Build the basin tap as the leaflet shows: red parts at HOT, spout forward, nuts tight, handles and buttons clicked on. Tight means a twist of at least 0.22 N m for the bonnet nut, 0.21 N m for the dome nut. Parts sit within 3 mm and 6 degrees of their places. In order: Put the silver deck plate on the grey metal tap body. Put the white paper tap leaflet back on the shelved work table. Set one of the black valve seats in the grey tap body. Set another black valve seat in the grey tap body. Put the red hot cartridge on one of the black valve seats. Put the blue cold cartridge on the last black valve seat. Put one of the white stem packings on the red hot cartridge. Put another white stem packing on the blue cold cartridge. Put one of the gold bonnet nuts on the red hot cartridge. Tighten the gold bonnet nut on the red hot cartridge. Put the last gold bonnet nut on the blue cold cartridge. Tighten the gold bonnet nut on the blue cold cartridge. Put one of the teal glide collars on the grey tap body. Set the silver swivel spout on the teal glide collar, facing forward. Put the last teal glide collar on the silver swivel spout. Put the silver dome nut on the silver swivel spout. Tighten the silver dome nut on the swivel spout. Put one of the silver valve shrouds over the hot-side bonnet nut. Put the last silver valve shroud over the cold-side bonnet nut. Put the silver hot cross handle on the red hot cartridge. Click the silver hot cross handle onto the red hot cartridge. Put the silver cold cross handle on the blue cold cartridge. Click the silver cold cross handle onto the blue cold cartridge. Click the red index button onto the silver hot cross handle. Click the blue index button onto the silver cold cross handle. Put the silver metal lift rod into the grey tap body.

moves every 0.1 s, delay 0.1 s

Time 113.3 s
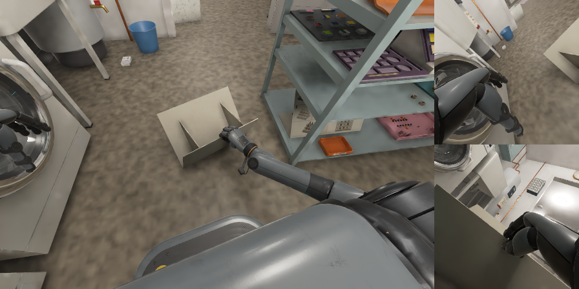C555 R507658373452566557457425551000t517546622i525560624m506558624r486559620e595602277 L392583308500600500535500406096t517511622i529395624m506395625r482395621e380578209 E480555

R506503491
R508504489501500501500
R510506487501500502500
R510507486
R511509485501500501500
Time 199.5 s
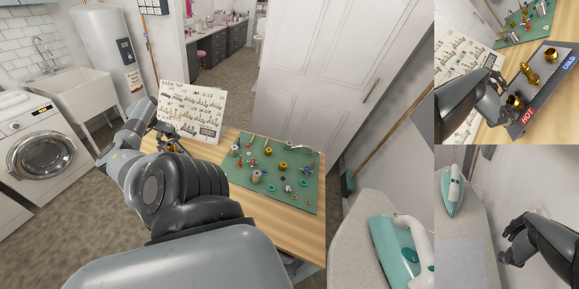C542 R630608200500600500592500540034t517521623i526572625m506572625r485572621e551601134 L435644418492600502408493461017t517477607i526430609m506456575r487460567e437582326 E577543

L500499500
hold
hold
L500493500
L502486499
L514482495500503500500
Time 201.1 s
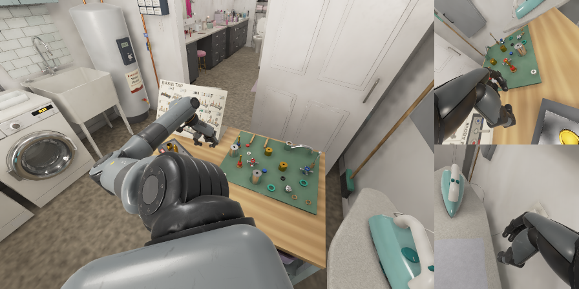C542 R630608200500600500592500540034t517521623i526572625m506572625r485572621e551601134 L488637401494600502400494499017t517477607i526430609m506456575r487460567e435585320 E577543

L557499481499513498500e513502515
L557500482499513499500
L557500482499513499500
L558499482500513499500
L557499482500513499500
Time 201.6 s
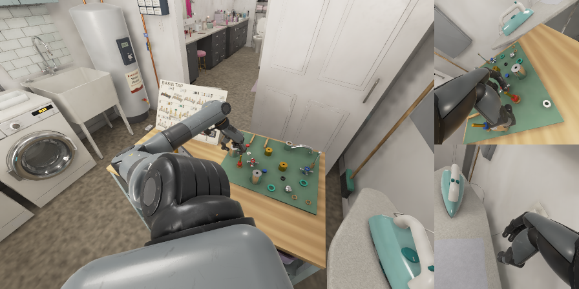C542 R630608200500600500592500540034t517521623i526572625m506572625r485572621e551601134 L519637391496600502403496524017t517477607i526430609m506456575r487460567e443587329 E577543

L557499481500513499500
L558500481499513498500
L558500481499513498500
L558499482500513499500
L557500482500513499500
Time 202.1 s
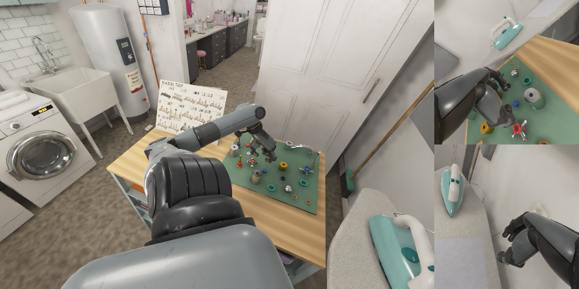C542 R630608200500600500592500540034t517521623i526572625m506572625r485572621e551601134 L551638381498600502412497547017t517477607i526430609m506456575r487460567e460590340 E577543

L554502482500512499500
L544510485500510499500
L532519489500507499500
L519527493
L509530497
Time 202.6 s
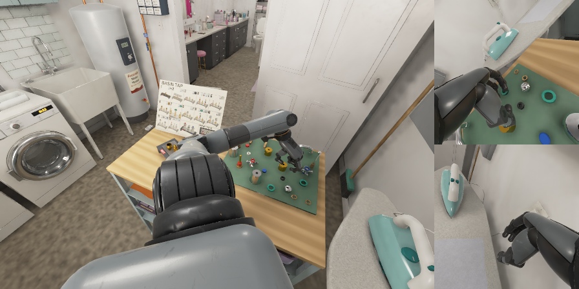C542 R630608200500600500592500540034t517521623i526572625m506572625r485572621e550601134 L574644374499600501422498562017t517477607i526430609m506456575r487460567e482592346 E577543

L502526499
L500517499
L500509499
hold
hold
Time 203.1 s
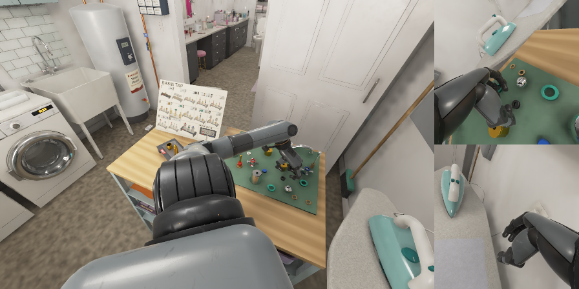C542 R630608200500600500592500540034t517521623i526572625m506572625r485572621e551601134 L576654373499600501422498562017t517477607i526430609m506456575r487460567e486596344 E577543

hold
L499506501t500499500i500501500
L499514501t500497499i500503499m500500498r500500498
L499520501500500499500t500499500i500501500m500501500r500500501
L499522501t500497499i500503499m500500499r500500499
L499518501t500501500i500500501m500500501r500500501
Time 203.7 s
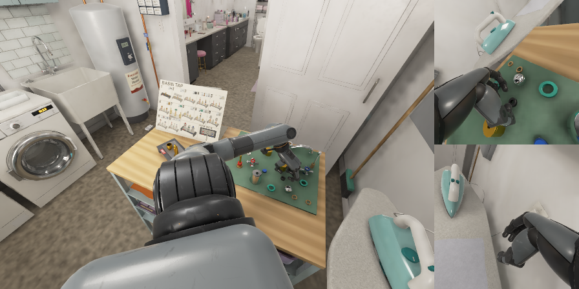C542 R630608200500600500592500540034t517521623i526572625m506572625r485572621e551601134 L575659374500600501421499562015t517475607i526432608m506456574r487460566e487597343 E577543

L500512500t500498500i500502500m500500499r500500499
Lt500501501i500499501m500500501r500500501
hold
hold
hold
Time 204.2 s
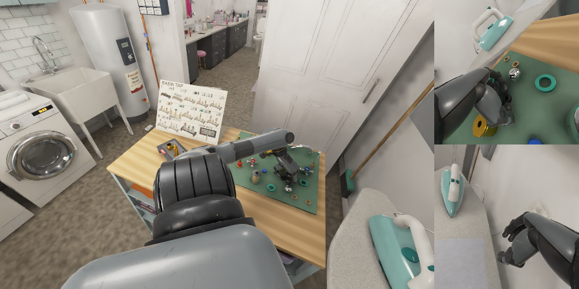C542 R630608201500600500592500540034t517521623i526572625m506572625r485572621e551601134 L575664374500600502421499562013t517475607i526433608m506456575r487460567e488599342 E577543

L499499500t500496500i500504500
L499497500
L500497500i500505500
Lt500497500i500505500
Li500505500
L500499500t500501500i500501500
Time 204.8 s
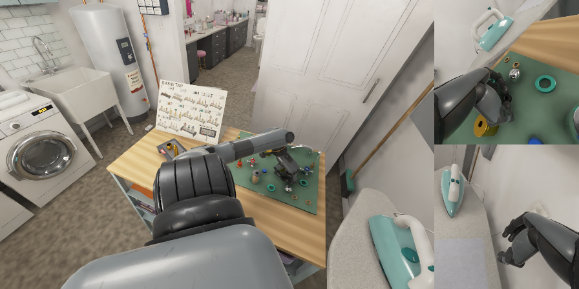C542 R630608200500600500592500540034t517521623i526572625m506572625r485572621e551601134 L575663374500600502421499562008t517471607i525437609m506456575r487460567e488598342 E577543

L500497501t501499498i500502498m500500497r500500497
L500494501
L500490500t501495498i500504498m500500497r500500497
L499487500t500496499m500500497r500500497
L500488500t500497500m500500497r500500497
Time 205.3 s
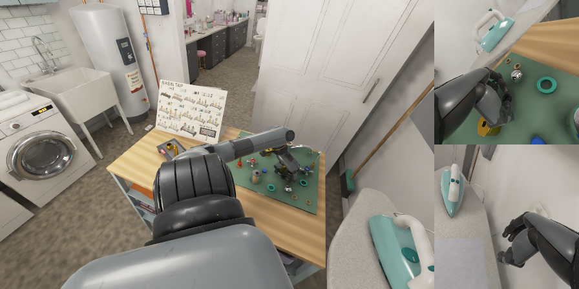C542 R630608200500600500592500540034t517521623i526572625m506572625r485572621e550601134 L575661374500600502421499562007t518471607i525439608m506456572r487460564e487598343 E577543

L500492500m500500497r500500497
Lt500498500i500503499m500500497r500500497
Li500502499r500499498
Lm500500499r500499500
Lm500500501
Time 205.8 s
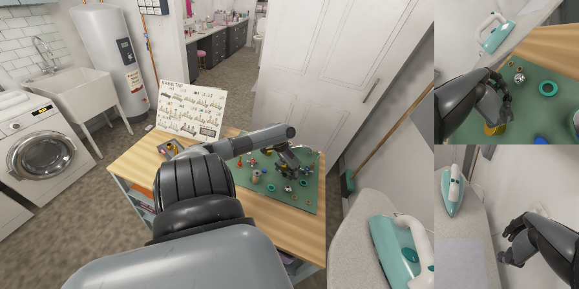C542 R630608200500600500592500540034t517521623i526572625m506572625r485572621e551601134 L575657374500600502421499562007t517471607i525439609m506456568r487459560e486597343 E577543

L500499500
L500494500
L500488500e496494505
L498478501
L495469503500499500500
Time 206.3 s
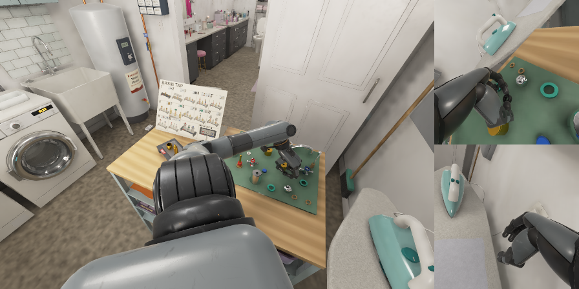C542 R630608200500600500592500540034t517521623i526572625m506572625r485572621e550601134 L575653374500600502421499562007t517471607i525439609m506456568r487459561e485595344 E577543

L487465509500495500500
L478470515499489500500
L471481521499481500500
L466492524500475500500i500503499
L463499525500473500500t501497499
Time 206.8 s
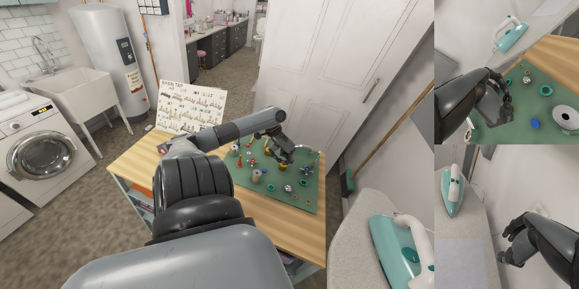C542 R630608200500600500592500540034t517521623i526572625m506572625r485572621e551601134 L567639380500600502412499548007t517471607i525439609m506456568r487459561e474590346 E577543

L462501524500473500500t501496499i500504499m500500499r500500499
L461502523500473501500i500504498m500500498
L461502521500473501500r500499498
L460502519500473500500m500499498
L458503518500472500500
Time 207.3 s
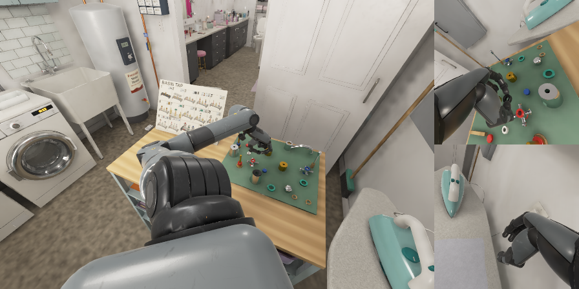C542 R630607200500600500592500540034t517521623i526572625m506572625r485572621e551601134 L546639392499600502400499499006t517471607i525439609m506456567r487458559e456590337 E577543

L458503515500473501500
L457502513501473501500e480507473
L453502510501474501500
L449503507500475500500
L446503503500474500500
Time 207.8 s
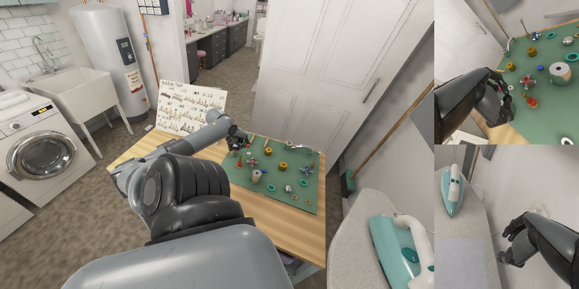C542 R630608200500600500592500540034t517521623i526572625m506572625r485572621e550601134 L519640401499600502415500447007t517471608i525439609m506455566r487458559e443593322 E577543

L444503499500473501500
L445503493500474501500
L446503487500474501500
L446503484501474501500
L447503482501474500500
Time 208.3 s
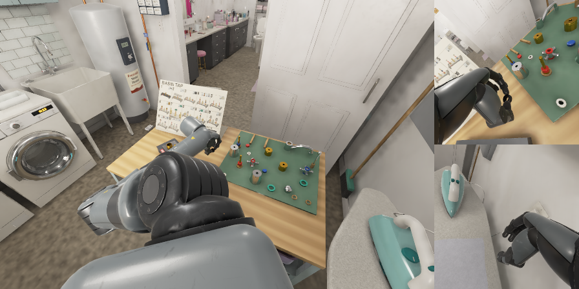C542 R630608200500600500592500540034t517521623i526572625m506572625r485572621e551601134 L490640397498600502452501413007t517471608i525439609m506455566r487458559e434596301 E577543

L447503481500474500500
L449503482499475501500
L456504485499478501500
L466506488500482501500
L480509493500490501500
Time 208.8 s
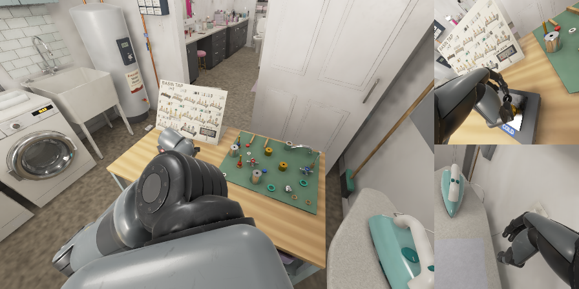C542 R630608201500600500592500540034t517521623i526572625m506572625r485572621e551601134 L465641389498600502492502400007t517471608i525439609m506455566r487458559e434599280 E577543

L493511497
L499508500
Lt501498499i500503499m500501501
Lr500501501
Lm500501502r500501502
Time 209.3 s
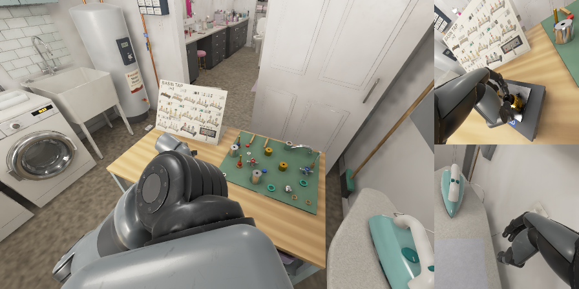C542 R630608200500600500592500540034t517521623i526572625m506572625r485572621e551601134 L459645387497600502500502400007t517471607i525439609m506456566r487458559e436600276 E577543

hold
L500501500
L500502501501499500500
hold
hold
hold
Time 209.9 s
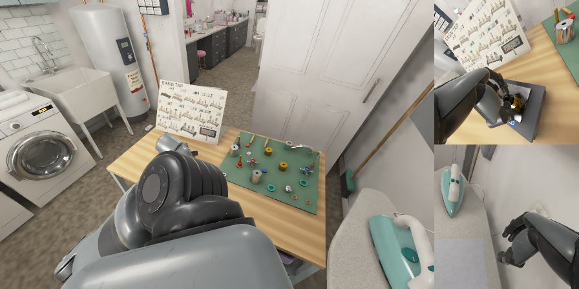C542 R630608200500600500592500540034t517521623i526572625m506572625r485572621e551601134 L459645388497600503501503400007t518471607i525439609m506456568r487459560e436601276 E577543

L500502500501500499500
L500503500
L500504500
L500503500
hold
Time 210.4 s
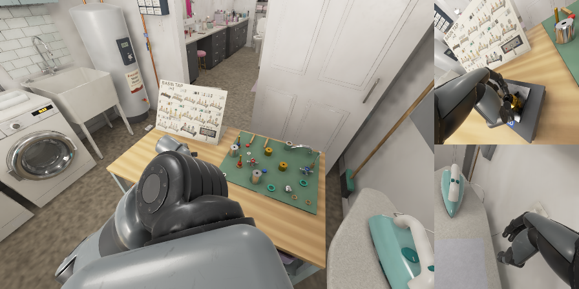C542 R630608200500600500592500540034t517521623i526572625m506572625r485572621e551601134 L459647388498600504501504400007t518471607i525439609m506456568r487459560e437601275 E577543

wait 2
Lt500499500i500502499
Lt499500500i500501500
Lt500501500i500499500
Lt500502500i500498500
Lt500503500i500497500
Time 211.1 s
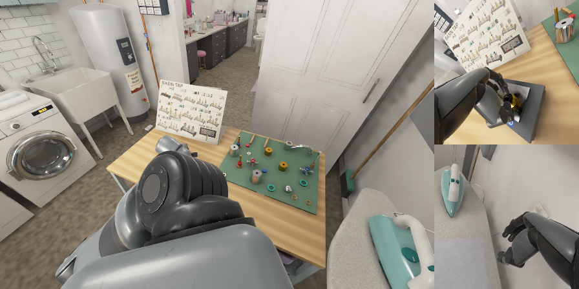C542 R630608200500600500592500540034t517521623i526572625m506572625r485572621e551601134 L459647388498600504501504400007t517471608i525439609m506456568r487459560e437601275 E577543

Lt500503500i500497500
Lt500506501i501493500m500500503r500501502
Lt500503500m500500505r500501504
Lm500500505r500501505
Lm500500504r500500504
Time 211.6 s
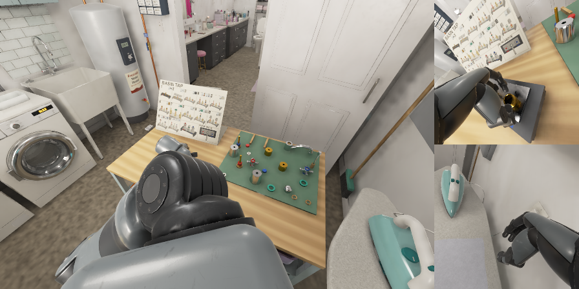C542 R630608200500600500592500540034t517521623i526572625m506572625r485572621e551601134 L459647388498600504501504400017t517477608i526432609m506456570r487460562e437601275 E577543

hold
hold
L500498500m500500501r500500501
L500496500
L500493500
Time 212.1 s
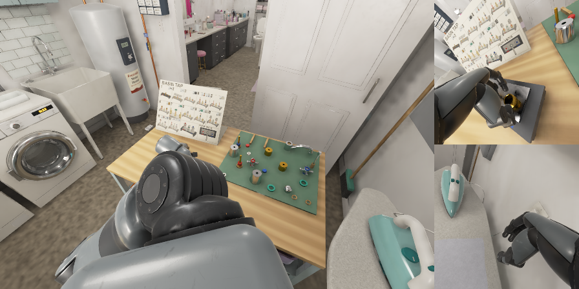C542 R630608200500600500592500540034t517521623i526572625m506572625r485572621e551601134 L459646388498600504501504400017t517477608i526430609m506456574r487460566e437601275 E577543

L500490500
L500491500
hold
hold
hold
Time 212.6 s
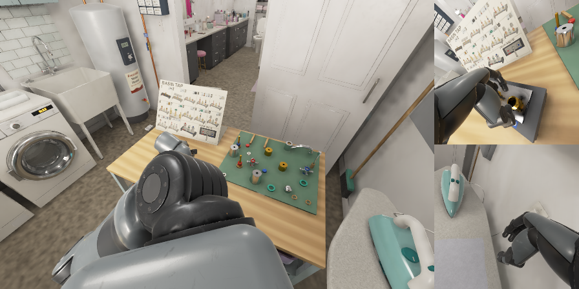C542 R630608200500600500592500540034t517521623i526572625m506572625r485572621e551601134 L459643388498600504501504400017t517477608i526430609m506456575r487460567e436600275 E577543

L500498500
L500496500
L499495500
L499495500
hold
hold
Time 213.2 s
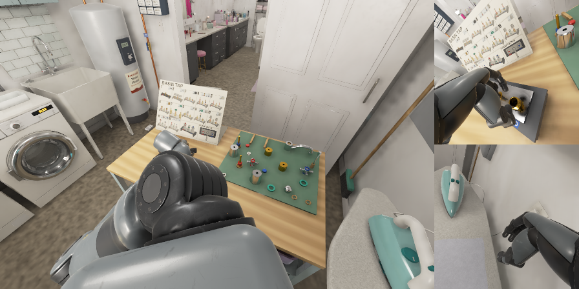C542 R630608200500600500592500540034t517521623i526572625m506572625r485572621e551601134 L459641388498600504501504400017t517477608i526430609m506456575r487460567e435600275 E577543

hold
Lt500501501i500499502m500500501
Lt500506508i501491510m500499512
Lt499518515i502478515m500486533
Lt500527514i502471512m500456546
Lt500528507i502477505m500442537
